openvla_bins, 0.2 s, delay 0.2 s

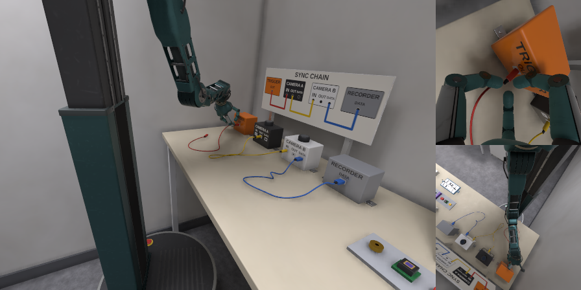R 92 -127 1143, 53 64 55, 73 -1 -69, 20, tips 0 -19 136, 15 9 137, -16 9 136. Base. Camera 377, 4 -92 -38

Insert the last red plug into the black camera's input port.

123 123 124 128 128 128 36 128 128 128 128 128 128 128 128 128 128 128 128
